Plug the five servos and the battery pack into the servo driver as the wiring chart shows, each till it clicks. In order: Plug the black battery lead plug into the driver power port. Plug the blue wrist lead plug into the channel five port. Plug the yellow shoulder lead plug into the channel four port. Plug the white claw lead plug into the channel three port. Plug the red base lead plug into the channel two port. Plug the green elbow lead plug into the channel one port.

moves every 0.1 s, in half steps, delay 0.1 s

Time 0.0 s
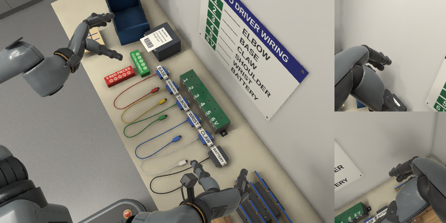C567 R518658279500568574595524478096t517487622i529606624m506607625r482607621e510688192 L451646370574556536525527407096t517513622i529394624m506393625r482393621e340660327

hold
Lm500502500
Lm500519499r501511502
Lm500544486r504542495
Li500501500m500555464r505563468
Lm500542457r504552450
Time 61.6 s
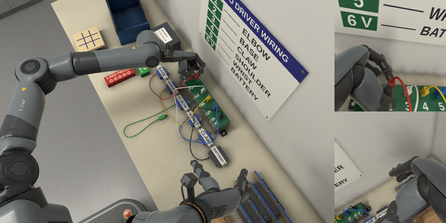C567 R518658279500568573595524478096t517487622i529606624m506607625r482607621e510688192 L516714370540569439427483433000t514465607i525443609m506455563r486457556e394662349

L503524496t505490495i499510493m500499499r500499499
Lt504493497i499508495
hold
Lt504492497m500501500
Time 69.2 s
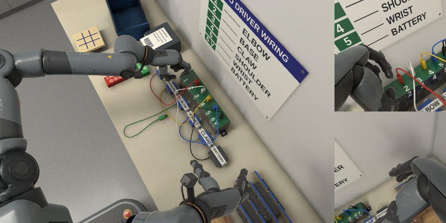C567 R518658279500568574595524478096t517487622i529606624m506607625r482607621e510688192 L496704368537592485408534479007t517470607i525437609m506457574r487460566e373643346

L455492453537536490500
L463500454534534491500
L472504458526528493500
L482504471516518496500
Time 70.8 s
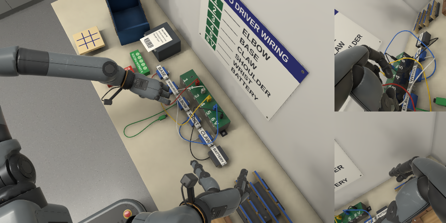C567 R518658279500568574595524478096t517487622i529606624m506607625r482607621e510688192 L483712345551586510423540549007t517470607i525437609m506457574r487460566e366635341

L458568472556542473500
L463574494561542475500
L487568496542532485500
L508556494521518493500
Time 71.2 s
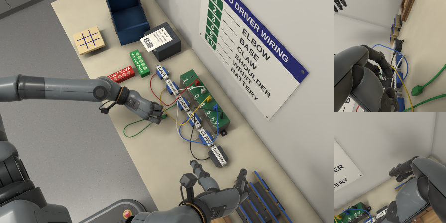C567 R517658279500568574595523478096t517487622i529606623m506607625r482607621e510688192 L478724344567571522444529577007t517470607i525437609m506457574r487460566e353665336

L509542495508508498500e509532500
hold
hold
L498498501
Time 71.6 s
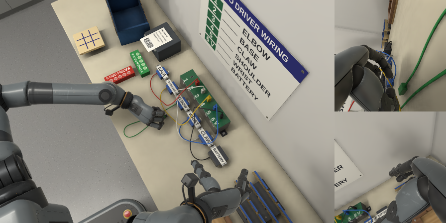C567 R518658279500568574595524478096t517487622i529606623m506607625r482607621e510688192 L480729343569569523447527580007t517470607i525437609m506457574r487460566e354669336

hold
L504508503
L508522507
L509532509
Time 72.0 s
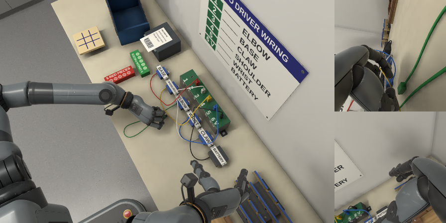C567 R518658279500568574595524478096t517487622i529606623m506607625r482607621e510688192 L481733344569569522447527580007t517470607i525437609m506457574r487460566e355671336

L506532508
L505524504
hold
hold
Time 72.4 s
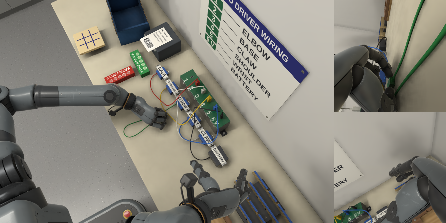C567 R518658279500568574595524478096t517487622i529606623m506607625r482607621e510688192 L482736345569569523447527580006t516469606i525437609m506457574r487460566e357675336

Lt502501502
hold
L500508500500500500500t501497502i499505500
Lt501497501
Lt501497501i499505500
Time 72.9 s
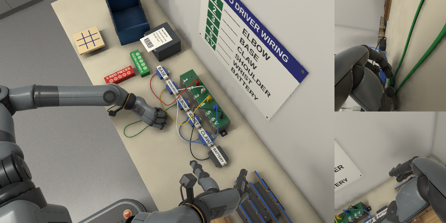C567 R518658279500568574595524478096t517487622i529606623m506607625r482607621e510688192 L482736345569569523446526580003t516468607i525440609m506457574r487460566e357675336

L501508502t501497500i500505499
Lt501499499i500503499
Lt502496498i500506497m500500498r500500497
Lt502493497i500508496m500500497
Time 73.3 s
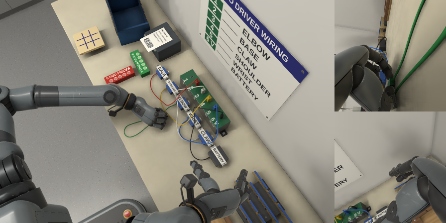C567 R518658279500568574595524478096t517487622i529606623m506607625r482607621e510688192 L482736345569569523447527580001t517467607i525441608m506457573r487460565e357675336

Lm500500497r500500497
Lm500500497r500500497
Lm500500497r500500497
Lm500500497r500500497
hold
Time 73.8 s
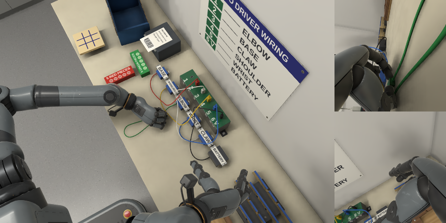C567 R518658279500568574595524478096t517487622i529606623m506607625r482607621e510688192 L482736345569569523447527580001t517466607i525441608m506457569r487459560e357675336

Lm500500497r500499497
L496496502496496502500t502489495i499512494m500500497
L491474500493492504500t504482491i499518489
L489450501480486506500t504483491i499517489m500499498r500499499e489438510
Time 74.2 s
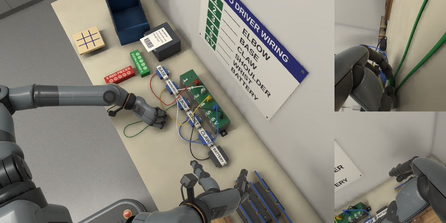C567 R518658279500568573595524478096t517487622i529606623m506607625r482607621e510688192 L481732345566571523443529577001t516466607i525442609m506456566r487459558e356672336

L492434502467476510500t503485493i499515491m500499498r500499499e496418513
L497428508460468514500t503487494i499513492e505410513
L502430512457466513500t503485493i499515491r500499499e513410511
L509434518457466513500t504483492i499516490e514424506
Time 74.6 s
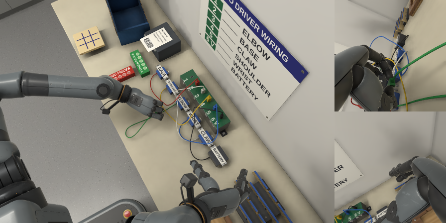C567 R518658279500568574595524478096t517487622i529606623m506607625r482607621e511688192 L479720346556582514426541554001t516466607i525442609m506456564r486457557e356653339

L513434525456466514500t504482490i499518488e517432502
L518436529456466514500t504482491i499517489m500499499e519442501
L521442536458466515500t504482490i498518488e524454503
L525446543458466515500t505481490i499519487e528466506
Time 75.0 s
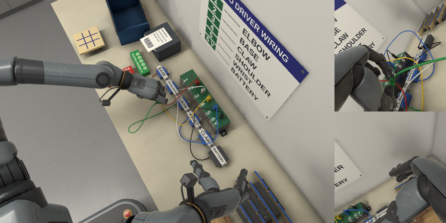C567 R518658279500568574595524478096t517487622i529606623m506607625r482607621e510688192 L482707353544590498412544520001t515466607i525442609m506455563r486457556e361640340

L527454547457466513500t505483491i499517488e527480508
L530462552459464512500t504487494i499513492m500500499r500499499e523506513
L532470553460464514500t503492496i499509494e521536518
L536480551459466512500t504490495i499511493r500500499e530550523
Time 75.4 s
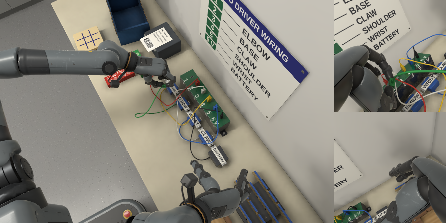C567 R518658279500568574595524478096t517487622i529606623m506607625r482607621e510688192 L489698363536590476407532481001t515466607i525443609m506455562r486456556e366642343

L541490553459466512500t504487494i499513492r500501500
L546498553457464513500t504485493i499515491m500500501
L546510550457464513500t505483492i499516489
L546522546457464513500t505481490i499518487
